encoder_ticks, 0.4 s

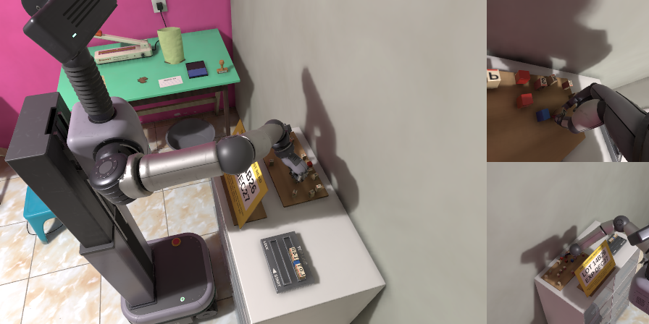R joints 106 13 49 82 77 74 -57, 576 -75 39, 0 0 -100, 62 -78 0, 4, tips 13 27 104, 13 50 105, 6 37 59, -8 34 53. Torso joints 813. Base. Camera 264 -672 899, 14 63 -76, 97 -23 -2
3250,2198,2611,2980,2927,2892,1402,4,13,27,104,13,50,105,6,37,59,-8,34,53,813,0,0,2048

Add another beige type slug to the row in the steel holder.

3305,2226,2630,2987,3013,2994,1461,0,14,36,101,15,43,102,6,37,55,-8,34,51,813,0,0,2048
